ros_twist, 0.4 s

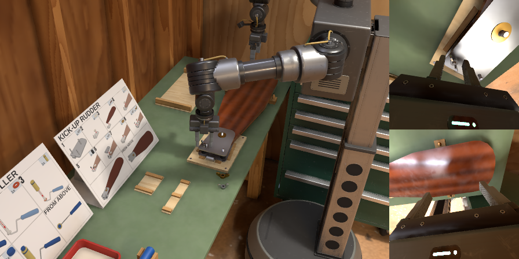R 378 -297 203, 0 0 -100, -2 -100 0, 110. L 462 229 62, 0 0 -100, -97 -25 0, 40. Base. Camera 90 1534 1124, 24 -77 -59, -95 -30 0

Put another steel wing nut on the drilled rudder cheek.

right_twist: {linear: {x: 0.000, y: 0.000, z: 0.000}, angular: {x: 0.00, y: 0.00, z: 0.00}}
right_gripper: {position: 0.110}
left_twist: {linear: {x: -0.053, y: 0.068, z: 0.116}, angular: {x: 0.02, y: -0.01, z: 0.70}}
left_gripper: {position: 0.040}
cmd_vel: {linear: {x: 0.000, y: 0.000}, angular: {z: 0.000}}
